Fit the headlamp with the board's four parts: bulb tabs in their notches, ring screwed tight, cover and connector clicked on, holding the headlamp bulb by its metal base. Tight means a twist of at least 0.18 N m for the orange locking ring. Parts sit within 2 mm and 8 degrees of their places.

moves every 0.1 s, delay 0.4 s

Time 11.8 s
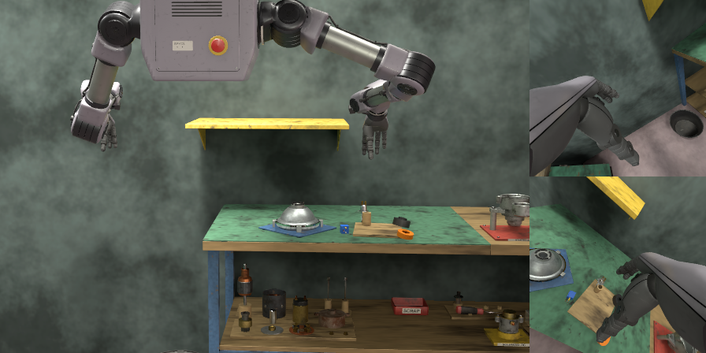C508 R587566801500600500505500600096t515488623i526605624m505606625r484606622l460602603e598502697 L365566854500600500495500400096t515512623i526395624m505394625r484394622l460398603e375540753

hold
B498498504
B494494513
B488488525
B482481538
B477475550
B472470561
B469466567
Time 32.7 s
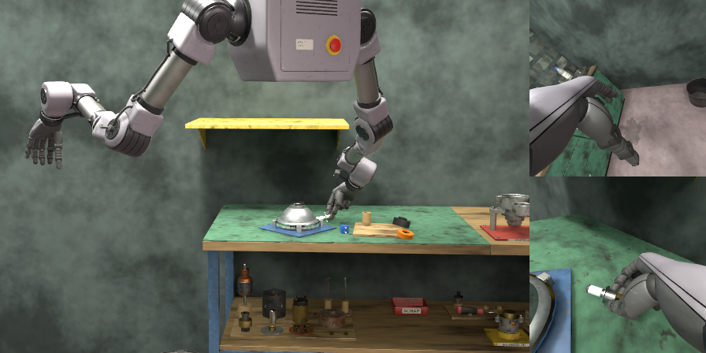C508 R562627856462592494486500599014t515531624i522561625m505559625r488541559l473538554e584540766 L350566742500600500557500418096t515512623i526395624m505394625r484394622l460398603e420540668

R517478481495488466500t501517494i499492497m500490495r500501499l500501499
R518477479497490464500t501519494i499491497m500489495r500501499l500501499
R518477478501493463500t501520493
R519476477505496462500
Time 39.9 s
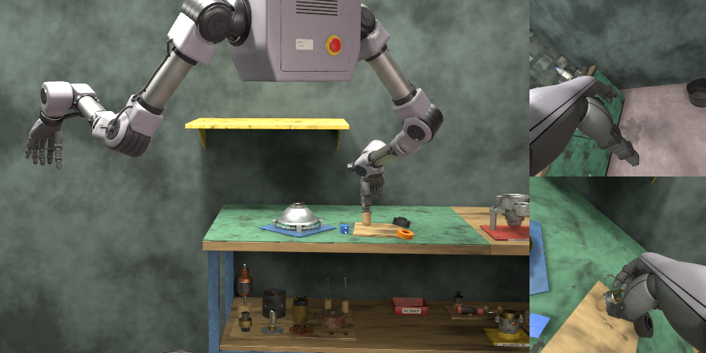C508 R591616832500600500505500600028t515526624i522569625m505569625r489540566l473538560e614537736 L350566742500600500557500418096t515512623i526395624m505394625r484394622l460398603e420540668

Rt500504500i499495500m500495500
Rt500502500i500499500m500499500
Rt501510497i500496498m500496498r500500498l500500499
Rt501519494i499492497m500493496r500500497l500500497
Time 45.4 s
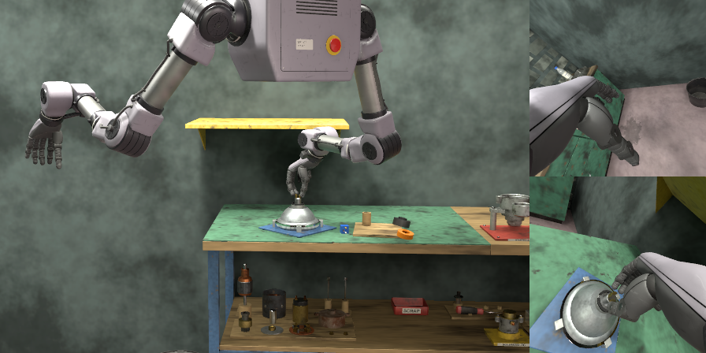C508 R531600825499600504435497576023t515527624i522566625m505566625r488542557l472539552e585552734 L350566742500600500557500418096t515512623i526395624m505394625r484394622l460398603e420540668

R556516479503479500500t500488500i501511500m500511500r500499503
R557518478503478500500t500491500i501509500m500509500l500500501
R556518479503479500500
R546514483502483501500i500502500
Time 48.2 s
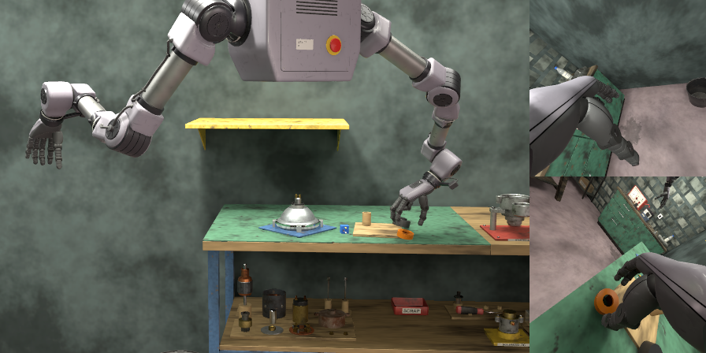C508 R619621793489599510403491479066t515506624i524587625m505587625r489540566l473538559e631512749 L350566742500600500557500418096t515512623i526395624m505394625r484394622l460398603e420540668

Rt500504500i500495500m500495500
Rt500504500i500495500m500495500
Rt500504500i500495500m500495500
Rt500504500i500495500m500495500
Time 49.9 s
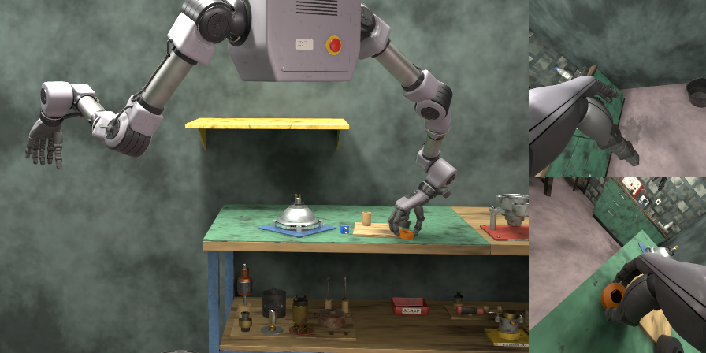C508 R617629794493600506401494487044t515517624i523576625m505577625r489540560l473538555e625522749 L350566742500600500557500418096t515512623i526395624m505394625r484394622l460398603e420540668

R449482519498502498500
R448480519497503497500
R450478519497503497500t503523495r500501499l500501499
R451476519498503497500
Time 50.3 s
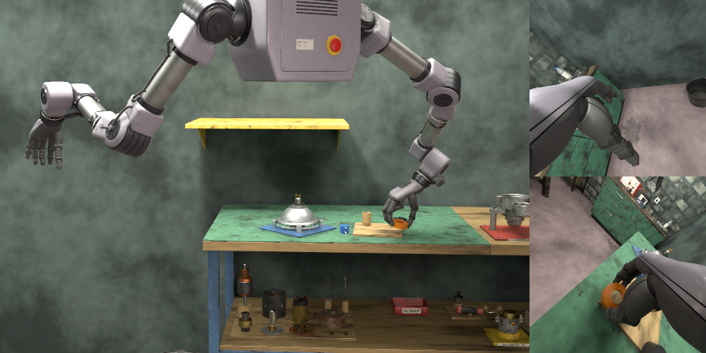C508 R610620797495600504401496489044t514517624i523576625m505577625r488541557l473538553e632512749 L350566742500600500557500418096t515512623i526395624m505394625r484394622l460398603e420540668

R450476519498503498500
R451476519498503498500
R450476519497502498500
R449478519497502497500
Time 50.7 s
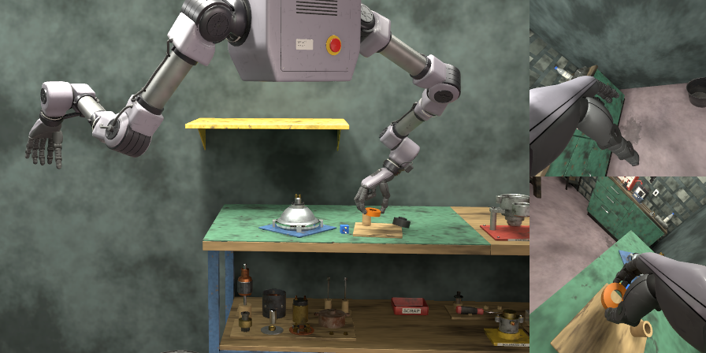C508 R589611804500600501400500492044t514517624i523576625m505577625r488542556l472539551e632510751 L350566742500600500557500418096t515512623i526395624m505394625r484394622l460398603e420540669

R449482519497503497500
R446487520498503497500
R448493521498503497500
R451499519497502497500
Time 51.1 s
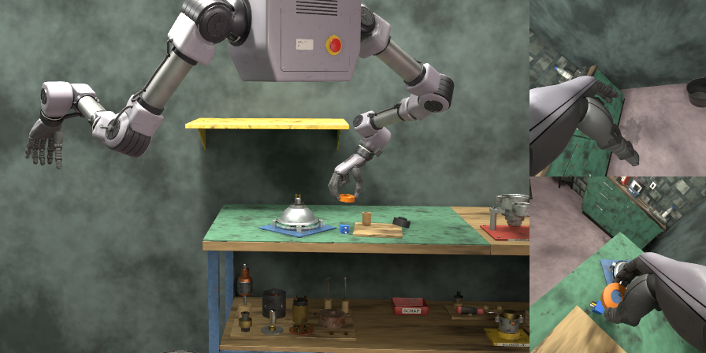C508 R568601812503600497400503496044t515517624i523576625m505577625r488542556l472540551e626518753 L350566742500600500557500418096t515512623i526395624m505394625r484394622l460398603e420540668

R457502516497502498500
R469503511
R481503507500501499500
R491502504
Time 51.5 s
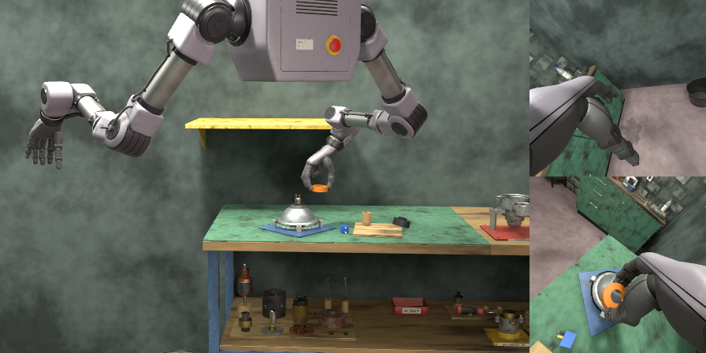C508 R546595820507599493400507500044t515517624i523576625m505577625r488542556l472540551e604537756 L350566742500600500557500418096t515512623i526395624m505394625r484394622l460398603e420540668

R495500502500500499500
R498500501
hold
hold
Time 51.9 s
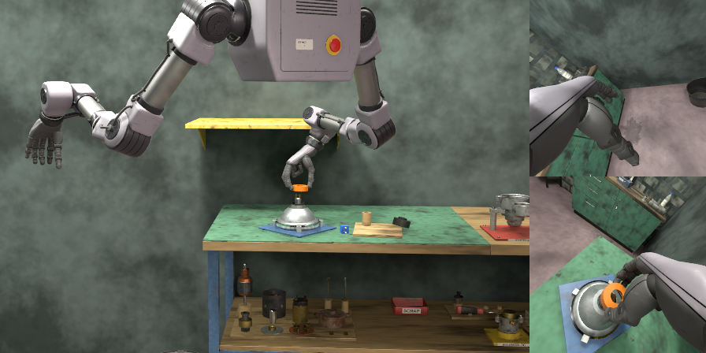C508 R532596825509599490400510502044t515517624i523576625m505577625r488542556l472540551e584544759 L350566742500600500557500418096t515512623i526395624m505394625r484394622l460398603e420540668

hold
hold
R500509499501500499500
R500518498502500498500
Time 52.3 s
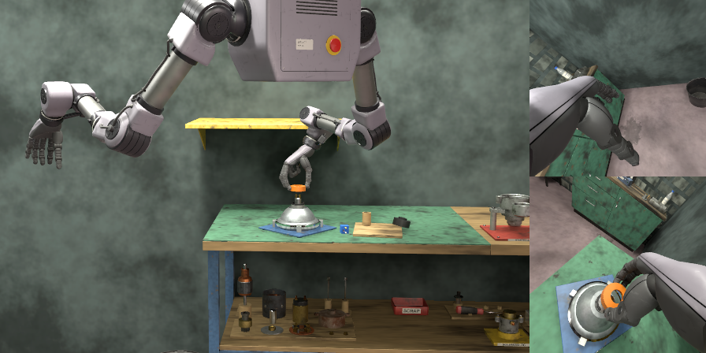C508 R531596826510599490401511502044t515517624i523576625m505577625r488542556l472540551e582544760 L350566742500600500557500418096t515512623i526395624m505394625r484394622l460398603e420540668

R499524497502500498500
R500524499
R500519500
R500513501
R499509500
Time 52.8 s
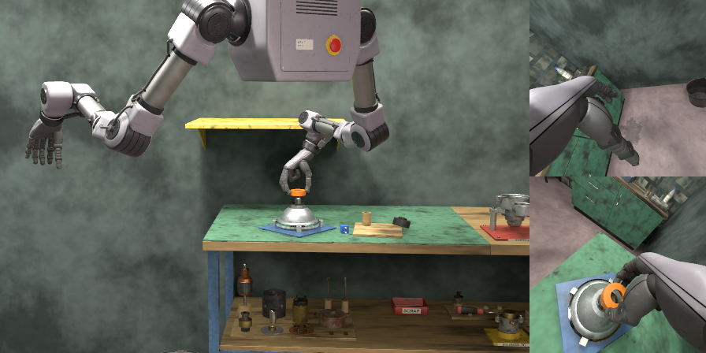C508 R531601826512599491401512502044t515517624i523576625m505577625r488542556l472540551e580545759 L350566742500600500557500418096t515512623i526395624m505394625r484394622l460398603e420540668

R500507500
R500504500
hold
hold
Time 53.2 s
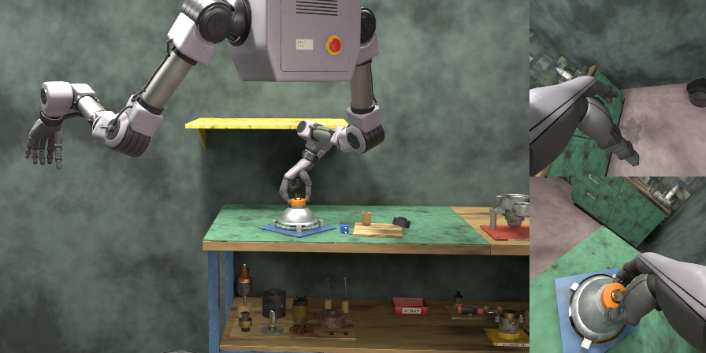C508 R531609826513599492401513502044t515517624i523576625m505577625r488542556l472540551e577547758 L350566742500600500557500418096t515512623i526395624m505394625r484394622l460398603e420540668

R501502500506524505500t500522496i499490499m500490498r500501500
R501501500511548510500t500520496i500491499
R501501499509557507500t498519497i500492499m500493498
R500500501504558503500
R499500502502560501500t501516497
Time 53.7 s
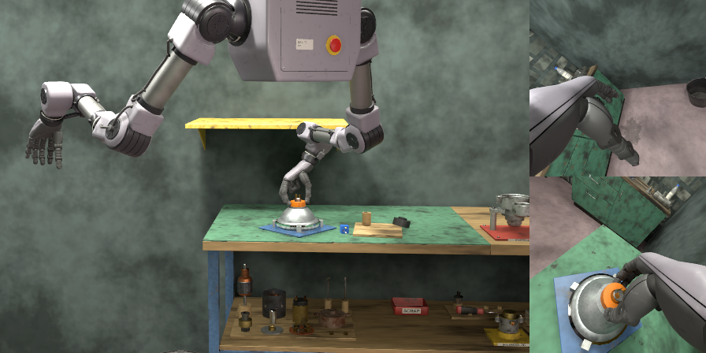C508 R531609826512599492401513502044t515516624i523576625m505577625r488542556l472540551e576547758 L350566742500600500557500418096t515512623i526395624m505394625r484394622l460398603e420540668

R500500502502558500500i500492499
R500500502502559499500t501516498
R501500502502559499500
R501500502502560499500
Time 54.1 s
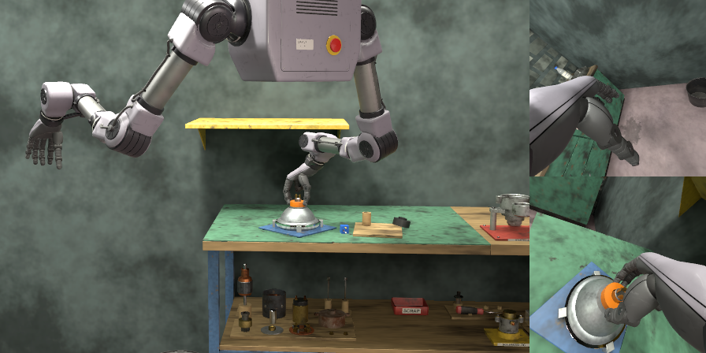C508 R531610826501600498429502570045t514517624i523576626m505577626r488543556l472540551e582552738 L350566742500600500557500418096t515512623i526395624m505394625r484394622l460398603e420540668

R502500501502559498500t502515498
R502500501501559498500i500493499
R502500501501560498500
R502501500501559498500
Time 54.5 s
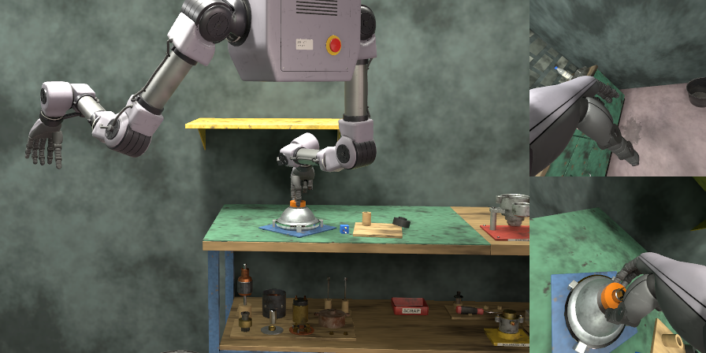C508 R530610826499600498506502600045t514516624i523576626m505577626r488543556l472540551e564556729 L350566742500600500557500418096t515512623i526395624m505394625r484394622l460398603e420540668

R502500499500559498500t501512498i500495499m500494498
R502500499500559499500t500504500i500498500m500498500
R502500499500555499500t500499500i500501500m500501500
R501500499499535498500
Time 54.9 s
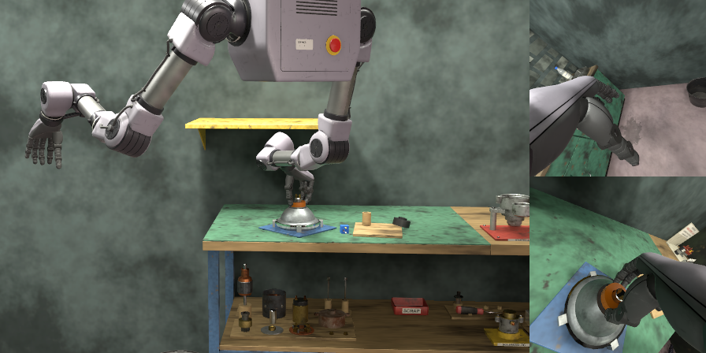C508 R531610827499600499579501561045t514516624i523576626m505577626r488543556l472540551e547553738 L350566742500600500557500418096t515512623i526395624m505394625r484394622l460398603e420540668

R500500499499509499500t500499500i500501500m500501500
R500500499500478500500i500501500m500501500
R500501500500454500500t500497500i500503500m500503500
R499501499500441500500t500494500i501506500m500506500r500499503l500499502
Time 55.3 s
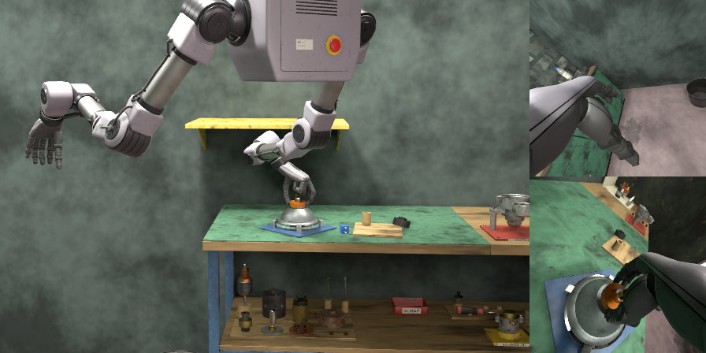C508 R531610827499600501598501482047t514515624i523577626m505578626r488543556l472540551e536544757 L350566742500600500557500418096t515512623i526395624m505394625r484394622l460398603e420540668

R499500500500439500500r500497506l500499504
R500499500501439500500t501498500m500502499r500497507l500499504
R499499500501439501500r500498506l500499505
R500499500501439501500r500500504l500499504
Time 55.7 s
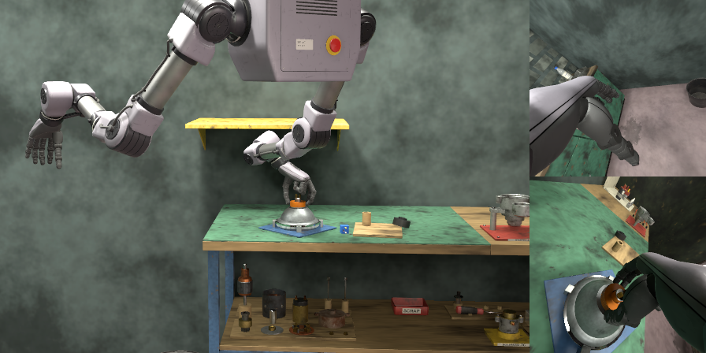C508 R531610827500600499600500503051t514513624i523579626m505580626r488543556l472540551e538547753 L350566742500600500557500418096t515512623i526395624m505394625r484394622l460398603e420540669

R500499501501440500500l500499504
R499499500501439501500r500500502
R499498499501439501500
R500498500501439501500
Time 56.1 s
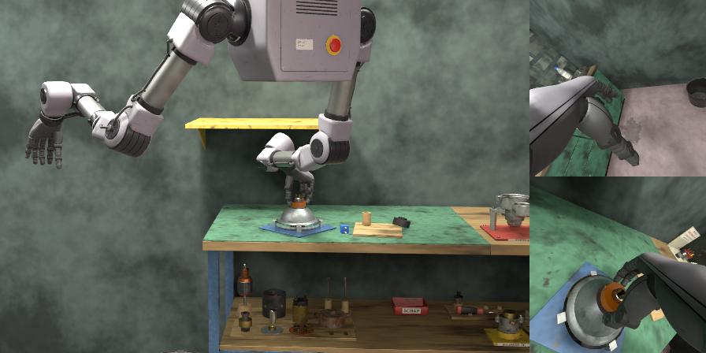C508 R531610826500600498562501579059t515509624i524584626m505584625r489540563l473539555e551555734 L350566742500600500557500418096t515512623i526395624m505394625r484394622l460398603e420540669

R500498500501439502500t500502500i500499500m500499500
R500498500500439502500t500506500i500496500m500495500
R500497500500443502500
R499496501500463502500t500505500i500496500m500495500
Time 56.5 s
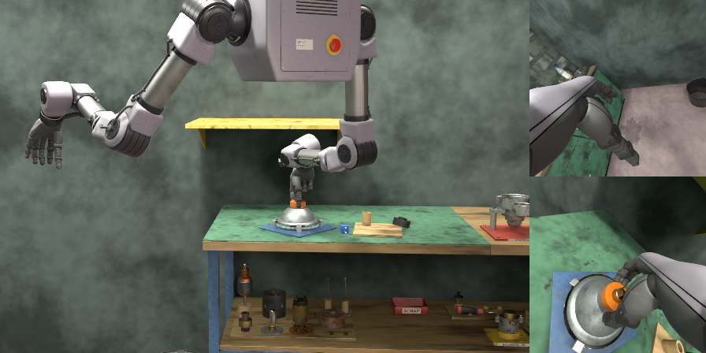C508 R531610826501600498479502598059t515509624i524584626m505584625r489540566l473538559e570556730 L350566742500600500557500418096t515512623i526395624m505394625r484394622l460398603e420540668

R499497501500485502500t500504500i500495500m500495500
Rt500499500i500495500m500495500
Ri499495500m500500501
R499500500i500497500m500501500
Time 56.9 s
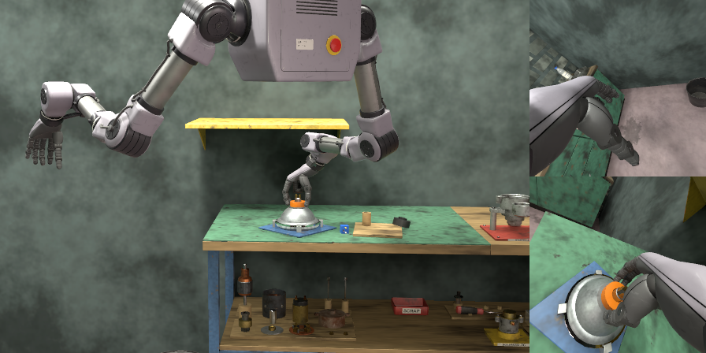C508 R531610826502600499413502549051t515514624i524581626m505580625r489540566l473538559e585550743 L350566742500600500557500418096t515512623i526395624m505394625r484394622l460398603e420540668

Rt500507499m500498499r500500499
R500500500500513500500t501515498i500495499m500494498r500500497l500500498
R500501501500536499500t501523496i499491498m500490497
R500501500500554499500t501524496i499489498m500489498r500500497l500500497
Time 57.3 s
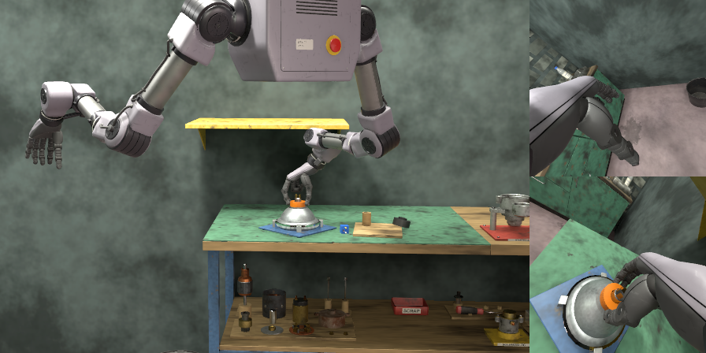C508 R531610826500600499407500537048t515513624i523576626m505577626r489540566l473538559e586549747 L350566742500600500557500418096t515512623i526395624m505394625r484394622l460398603e420540668

R500500501501560499500t501524496i499487498m500489498r500500497
R500500501501561499500l500500498
R500500501501560499500m500488497r500500497l500500498
R500501501501560499500t503524495r500500497l500500498
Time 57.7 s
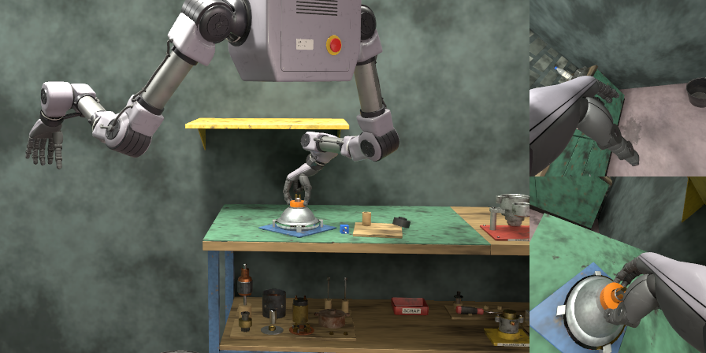C508 R531610826501600499424501565045t515516624i523575625m505576625r489540564l473538557e585551741 L350566742500600500557500418096t515512623i526395624m505394625r484394622l460398603e420540668

R500501501501560499500
R500500501500561498500m500489497r500501497l500501498
R501500500500561498500
R501500500500560499500
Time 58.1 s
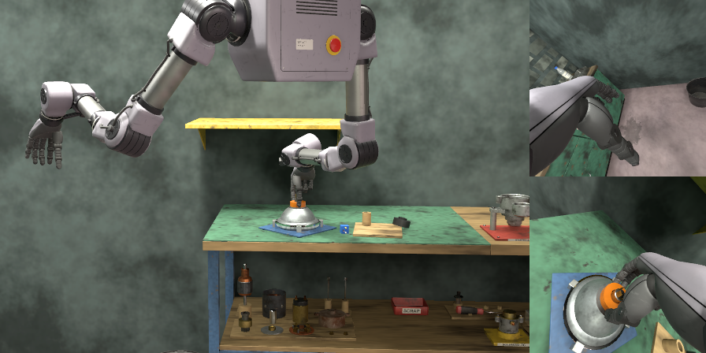C508 R531610826499600499501501600044t514516624i523575626m505575625r489540560l473538555e568556729 L350566742500600500557500418096t515512623i526395624m505394625r484394622l460398603e420540668

R501500500500561499500r500501499l500501498
R500500500499562499500t501512499i500494499m500494499l500500499
R500500500499560499500t500499500i500499500m500499500r500500501l500500501
R500500500499548499500i500501500m500501500r500499501
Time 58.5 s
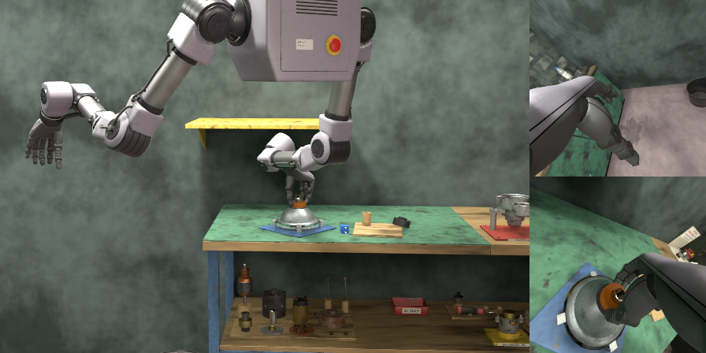C508 R531610826499600500577500563044t514516624i523575626m505575625r488541557l473539553e550554735 L350566742500600500557500418096t515512623i526395624m505394625r484394622l460398603e420540668

R500499499499525499500t501499500
R500500499499494500500i500501500
R500501500499465501500t500499500i500501500m500500499
R499501500499447501500t500495500i500505500m500504500
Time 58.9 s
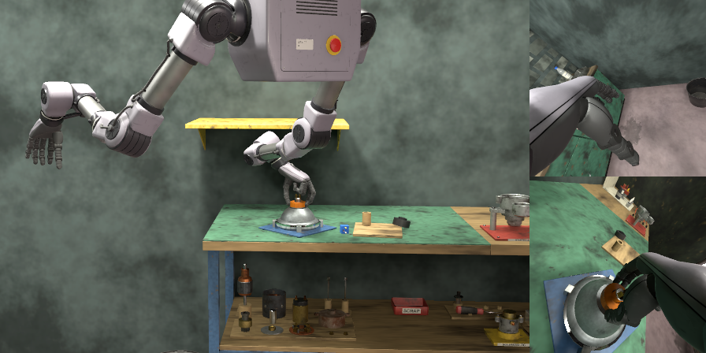C508 R531610827500600501598500482047t514514624i523576626m505576626r488542557l473539552e537546755 L350566742500600500557500418096t515512623i526395624m505394625r484394622l460398603e420540668

R499500499500440500500t500494500i501507500m500508500r500499504l500499503
R499500500500439500500t500496500m500506500r500499506l500499504
R500500499500440500500t501500500m500503500r500499506l500499505
R500500500501440500500r500500505
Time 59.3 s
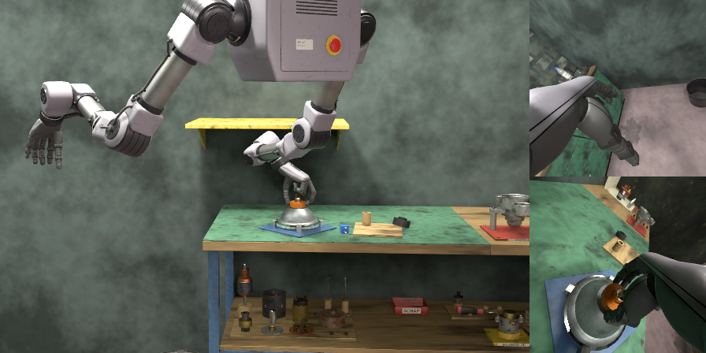C508 R531610827500600500600500503049t514513624i523577626m505578625r488541557l473539553e537545755 L350566742500600500557500418096t515512623i526395624m505394625r484394622l460398603e420540668

R500500499501439501500l500500502
R499500500500440501500l500500501
R500499500500439501500
R500499500500440501500
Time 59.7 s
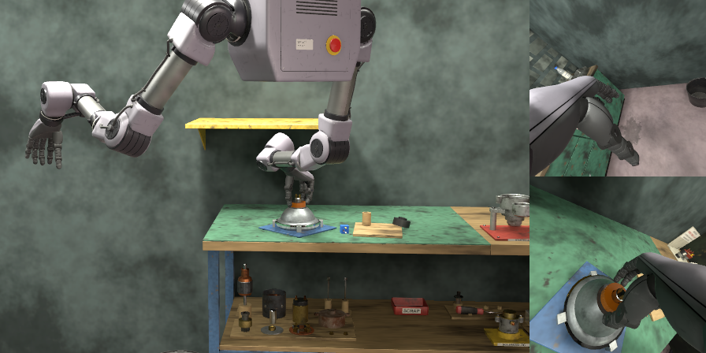C508 R531610826500600498561501579060t515509624i524584626m505584625r489540563l473538558e549554736 L350566742500600500557500418096t515512623i526395624m505394625r484394622l460398603e420540668

R500500500500440502500
R500499500500439502500t500504500i500498500m500496500r500500501
R500499500500439502500t500505500i500496500m500495500
R499498500500452502500m500495500
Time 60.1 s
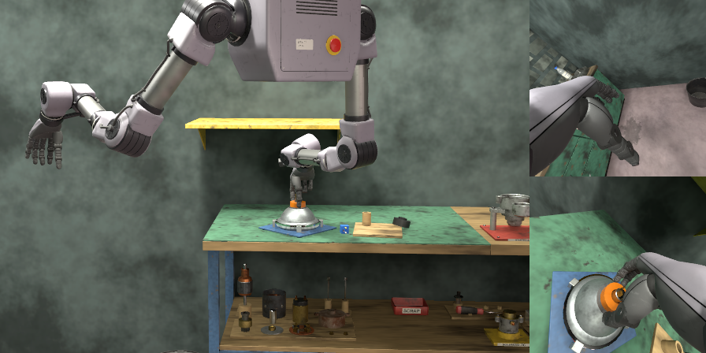C508 R531610826502600499480502598059t515510624i524584626m505584625r489540565l473538559e567556729 L350566742500600500557500418096t515512623i526395624m505394625r484394622l460398603e420540668

R499498500499475502500t500504500i500496500m500495500
R500500499499506501500t500499500i500495500m500495500
R500500501499536500500i499495500m500495500
R499501500499554500500i499494500m500495500
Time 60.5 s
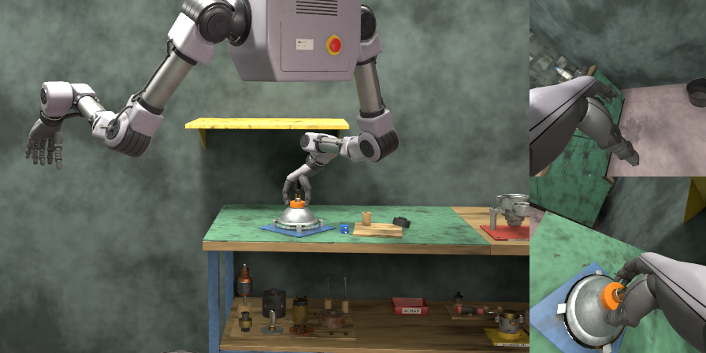C508 R531610826502600501412501548053t515513624i524581626m505581625r489540566l473538559e584551741 L350566742500600500557500418096t515512623i526395624m505394625r484394622l460398603e420540668

R499501500500559500500t500504499i500497499m500498499
R501500501501561500500t501514498i500494498m500494498r500500498l500500498
R501500500501562499500t501522497i499490498m500490497r500500497
R501500500501560498500t501523496i499488498m500488497l500500497
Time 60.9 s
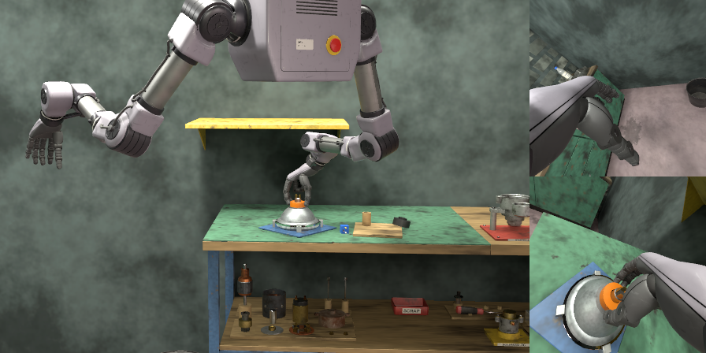C508 R531610826501600499424501565049t515512624i523577626m505576626r489540566l473538559e584551741 L350566742500600500557500418096t515512623i526395624m505394625r484394622l460398603e420540668

R501500501501560499500i499486498m500487496r500500497
R501500501501560499500t501522496r500500497l500500498
R501500500500561499500l500500498
R501500500500562499500m500487497r500500497l500500498
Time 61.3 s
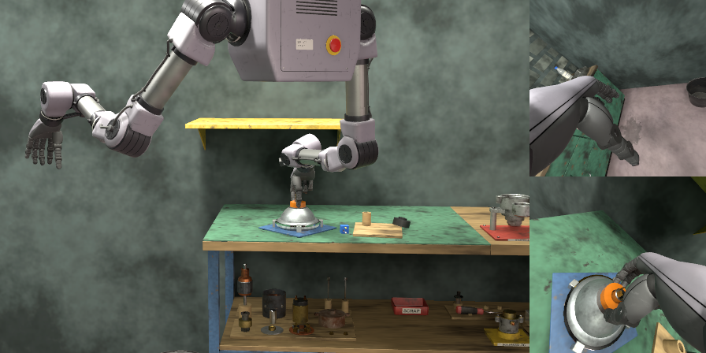C508 R531610826500600499502501600045t516516624i523576625m505576625r489540564l473538557e568556729 L350566742500600500557500418096t515512623i526395624m505394625r484394622l460398603e420540668

R501500499499560499500
R501500499499561499500t501512499i500494499m500494499r500500499
R500500499499559499500t500501500i500501500m500500499r500500502l500500501
R500500499499547499500t500499500m500501500r500500502
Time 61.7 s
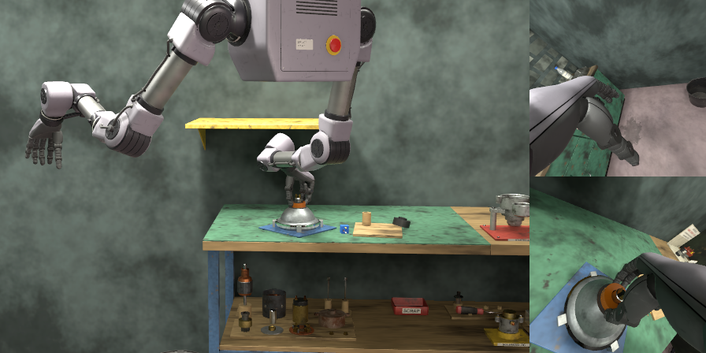C508 R531610827499600500578501563044t515515624i523575625m505576625r489540561l473538555e549554736 L350566742500600500557500418096t515512623i526395624m505394625r484394622l460398603e420540668

R500499499499525499500
R500500499499493500500t500499500i500501500m500500499
R499501500499464501500
R499501500499446501500t500495500i500505500m500505500
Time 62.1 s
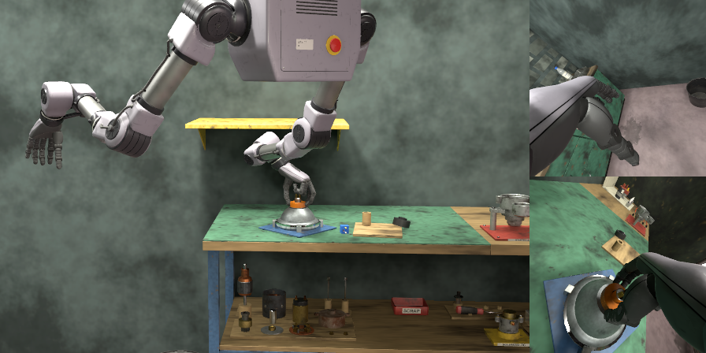C508 R531610827500600501598500482047t515514624i523576626m505577625r489540560l473538554e537545755 L350566742500600500557500418096t515512623i526395624m505394625r484394622l460398603e420540668

R499501499500440500500t500495500i501507500m500507500r500500502l500500502
R499500500501440500500t500497500r500500504l500500503
R499500500501440500500m500502500l500500504
R500500500501439501500
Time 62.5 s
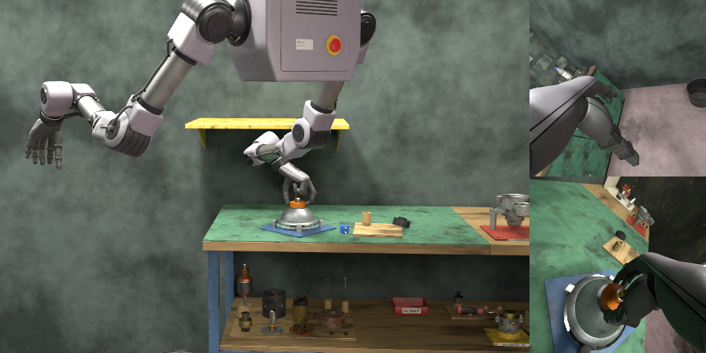C508 R531610827500600499600500503050t515513624i523578626m505578625r489540561l473538555e537545755 L350566742500600500557500418096t515512623i526395624m505394625r484394622l460398603e420540668

R500500500500439501500r500500501
R500499500501440501500r500500501
R500499500501440501500
R500499499500440501500t500504500i500497500m500497500
